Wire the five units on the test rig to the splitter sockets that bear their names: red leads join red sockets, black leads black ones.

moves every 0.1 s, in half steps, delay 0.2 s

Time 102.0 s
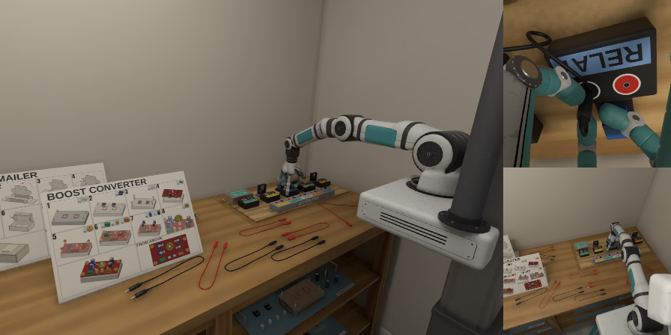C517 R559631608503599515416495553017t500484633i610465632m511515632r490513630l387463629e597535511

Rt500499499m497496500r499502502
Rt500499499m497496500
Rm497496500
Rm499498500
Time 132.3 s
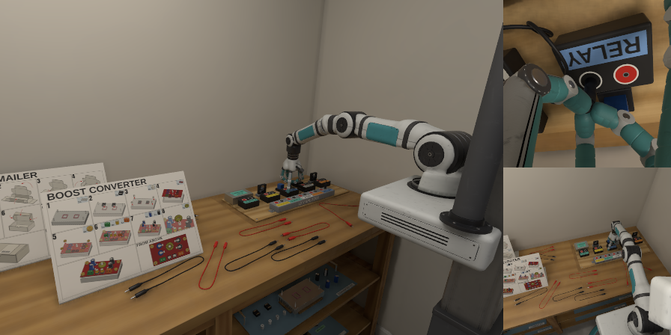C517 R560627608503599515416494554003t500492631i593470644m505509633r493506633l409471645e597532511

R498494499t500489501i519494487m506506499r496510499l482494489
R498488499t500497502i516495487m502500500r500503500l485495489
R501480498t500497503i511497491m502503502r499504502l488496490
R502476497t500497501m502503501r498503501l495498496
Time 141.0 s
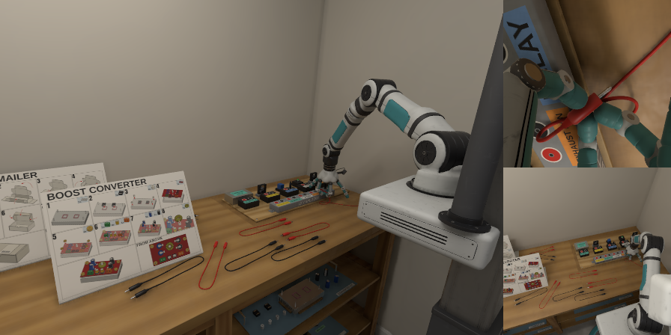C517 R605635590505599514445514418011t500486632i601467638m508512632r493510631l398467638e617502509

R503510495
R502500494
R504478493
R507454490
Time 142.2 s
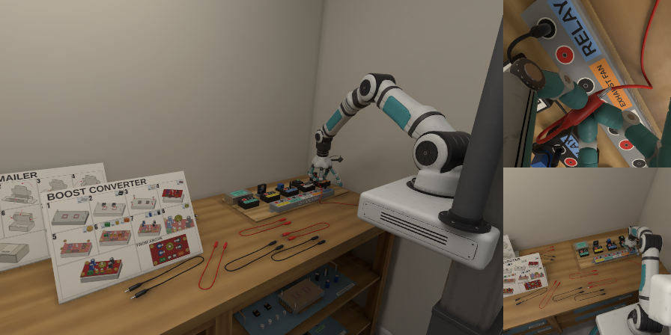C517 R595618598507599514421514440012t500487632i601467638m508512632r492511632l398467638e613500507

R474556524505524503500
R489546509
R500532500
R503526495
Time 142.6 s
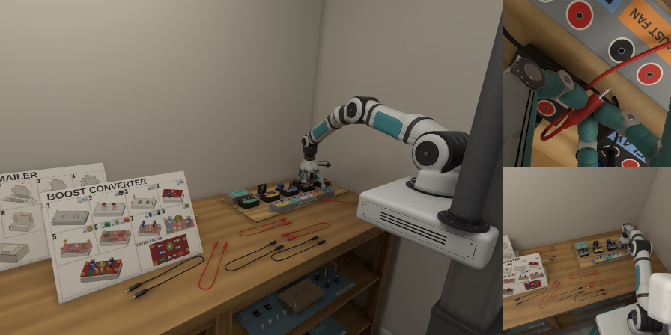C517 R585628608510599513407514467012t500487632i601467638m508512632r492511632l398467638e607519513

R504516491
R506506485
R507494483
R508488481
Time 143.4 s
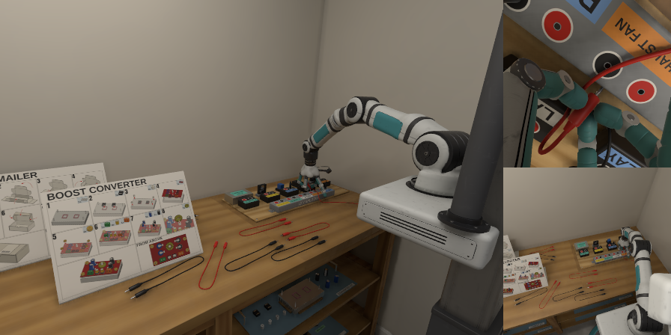C517 R586633604509598515406514467012t500487632i601467638m508512632r492511632l398467638e607517512

R503468499500502500500
R504460501500506500500
R523442506502522504500
R544426513509542508500
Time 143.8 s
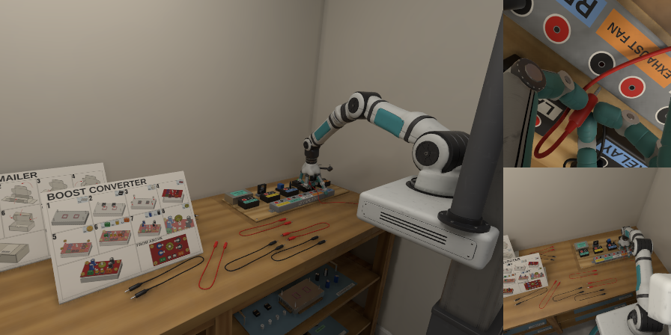C517 R586629603510598515406514468011t500487632i601467638m508511632r492511632l398467638e607513511

R564432519512556511500
R569454523511564512500
R555490518509552511500
R534524511505530506500
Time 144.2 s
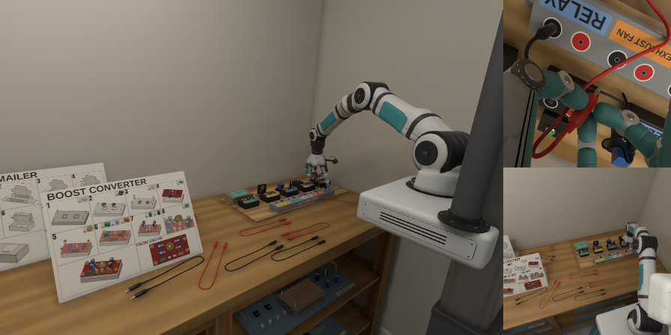C517 R595616606509598517401510495011t500487632i601467638m508511632r492511632l398467638e612504509

R513544502503514502500
R503552499
R501544498500500500500
R501530498
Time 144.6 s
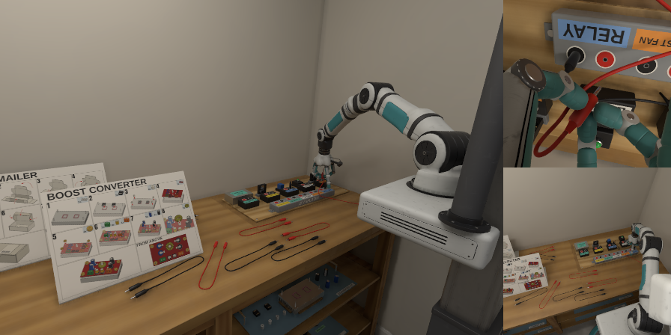C517 R603619609508598519403504522011t500487632i601467638m508511632r492511632l398467638e616506511

R501514496
R501504496
hold
hold
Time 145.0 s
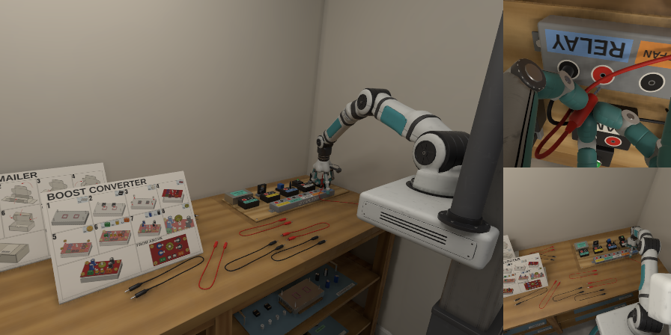C517 R603626609508598519403504522011t500487632i601467638m508511632r492511632l398467638e616510512

hold
hold
hold
R498496499
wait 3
R505502496502504504500
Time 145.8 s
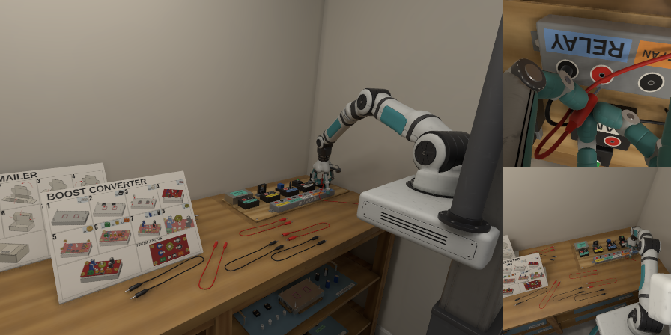C517 R603626609508598519403504522011t500487632i601467638m508511632r492511632l398467638e616510512

R508508496503508507500
R509510494502512508500
R507508493502510508500
R504508493502506504500
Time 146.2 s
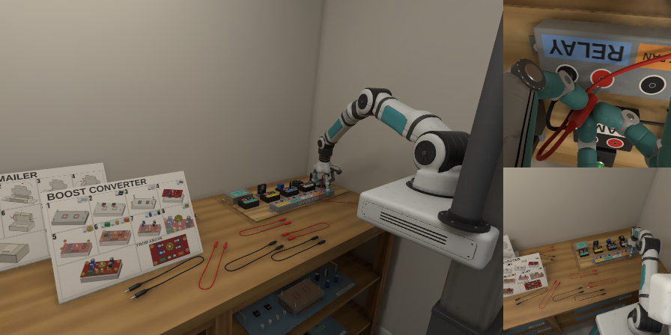C517 R603628609506598520403501526011t500487632i601467638m508511632r492511632l398467638e617510512

R502510494
R499508494
R499504497
R498500496
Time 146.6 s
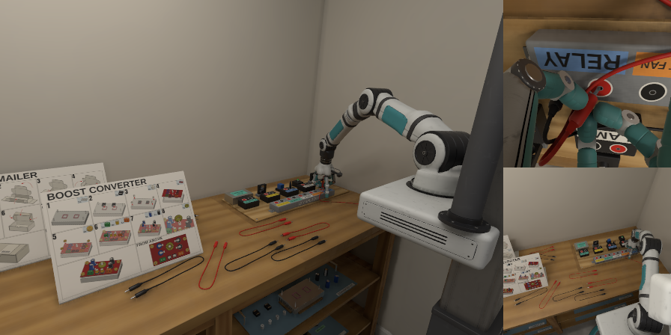C517 R604630608504598520405498530011t500487632i601467638m508511632r492511632l398467638e618510513

R496500495
R496498492494500501500t500501500
R494498491490500500500
R494500491487500498500
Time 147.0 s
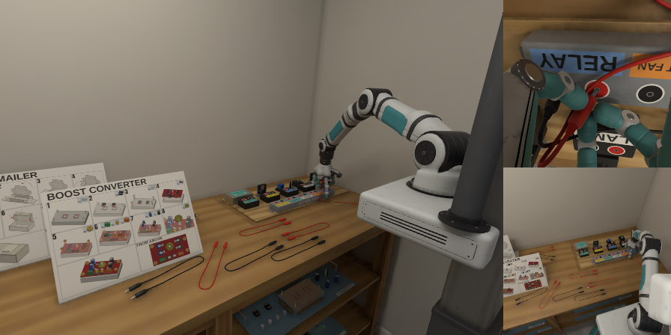C517 R603630607504598520405498530011t500487631i601467638m508511632r492511632l398467638e617510513

R495502489485500497500
R497502491484500499500
R496500492488500499500
R499500494493500500500
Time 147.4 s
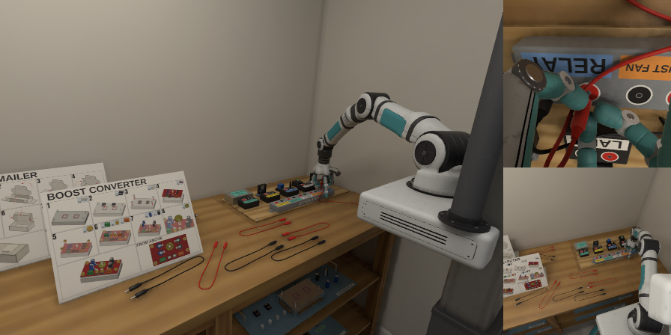C517 R602631605505599510405502530011t500488632i601467638m508511632r492511632l398467638e617514514

hold
hold
hold
hold
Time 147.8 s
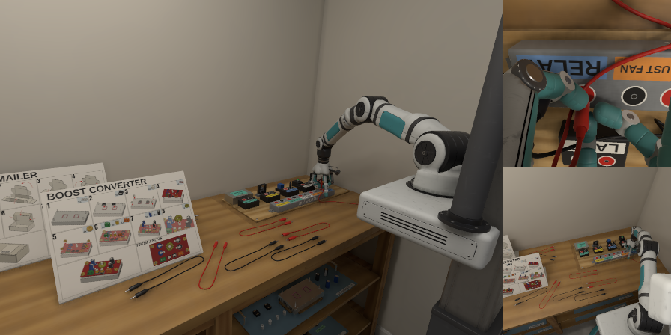C517 R602631605505600505405503530011t500487632i601467638m508511632r492511632l398467638e616517515

hold
R501500498
R501502498
hold
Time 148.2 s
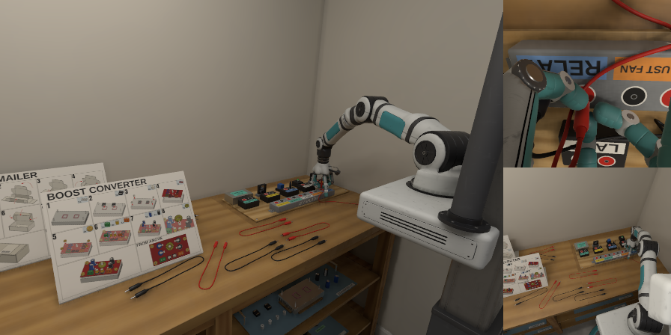C517 R602631605505600505405503530011t500488632i601467638m508511632r492511632l398467638e616517515

hold
hold
R502498497t500504498i501500500m498497498r502497498
Rt500508494i499500501m495494495r505494495l502500501
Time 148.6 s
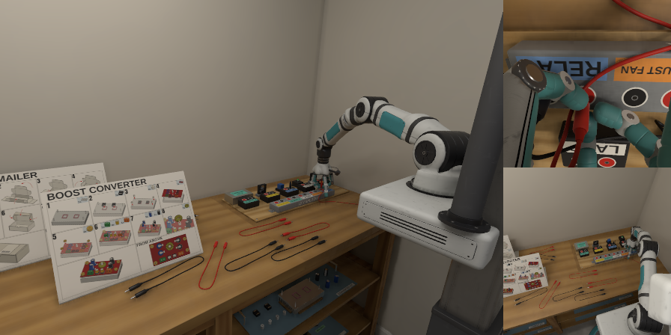C517 R602631605505600505405504530011t500488632i601467638m508511632r492511632l398467638e616517515

R504502498t500512491i495501503m493491492r507490492l505502503
R504506498t500510493i494502504m495494495r506491493l507502504
R502508497t500508494i494502504m497496497r505492494l507502504
R501510496t500510493i494502504m496495496r506491493l506502503
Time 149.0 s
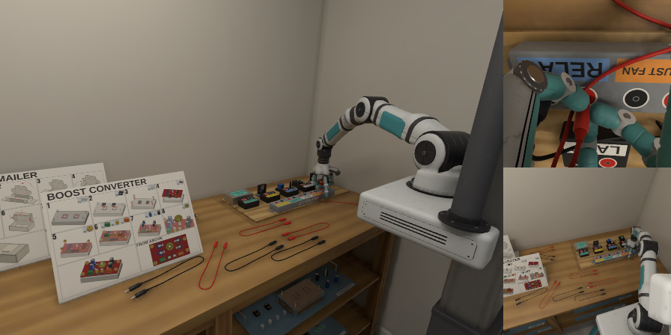C517 R602631605505600506405503530007t500489631i599468640m506508630r492512632l401468640e617517515

R501512496t500511491m495494495r506490492l505502503
R499512497i498501501m495494494r507489492l504502503
R499508497t500511491i499500500r507489491l503501502
hold
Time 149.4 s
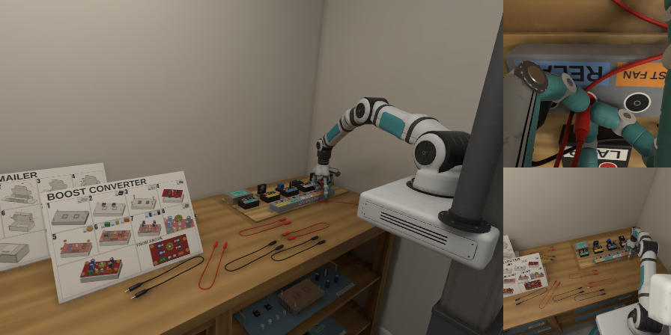C517 R602633605505600506405503530007t500489631i593470644m506508630r492512632l408470643e617518515

R501506496i498500500
Ri497501501l501500500
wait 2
R501504496t500508494i499501501m496496497r505491494
R501502496t500507495m497497498r505492495
Rt500504497i505498497m499499499r503494496l494498497
Rt500498499i515495491m502503501r500499498l487496492
Rt500494501i518494489m504506502r498501500l480494487
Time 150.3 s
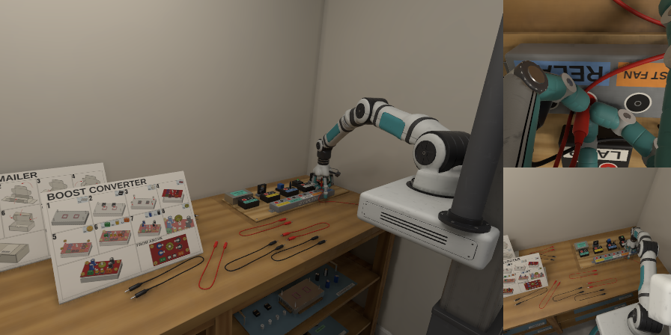C517 R602633605505600506405503530007t500489631i589471645m506508630r492512632l411471645e617519515

Rt500494502i515495489m504507503r498502501l486495491
Rt500494502i511496491m503505502r497502501l490497493
R503496499t500496502i505498495m501502501r498502501l493498494
R502482504i504499497
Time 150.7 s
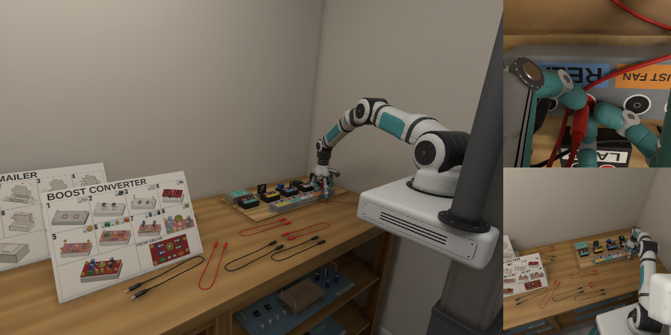C517 R602634605505600505405504530014t500485631i607465635m509512631r491513632l394466635e616519515

R503472507i504499496r500500501
R502478504t500500501r501500500
Rt500501500
Rt500502499
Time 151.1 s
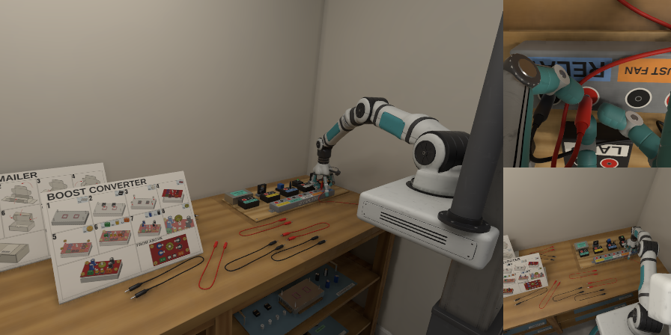C517 R603631605505600505405504530020t500481633i610464632m510514632r489514633l388464629e617518515

Rt500504499m498497500r502497500
Rt500506499m497496500r503496500
Rr503496500
Rt500505500m497496500r503495500
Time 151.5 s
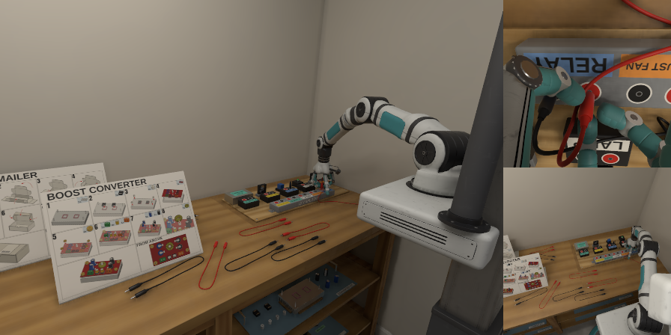C517 R603630606505600505405504530016t500484633i612463629m509513632r491513633l387464629e617517515

Rt500505500m497496500r500499500
Rt500506499m499500500r500500499
Rt500503497i499500501m498498498r502496497l501500501
Rt500504496i496501504m498497497r503495497l504501504
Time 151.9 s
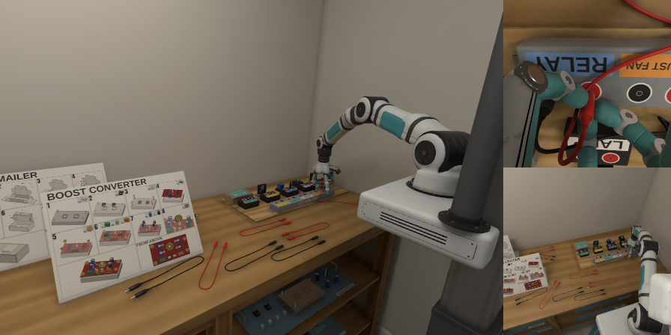C517 R603630606505600505405503530009t500488634i612463629m507510634r492511634l387464629e617517515

Rt500503497i495502504l505501504
Ri494502505l506502505
Ri495502504l506502505
R499498497i495502504l505502504
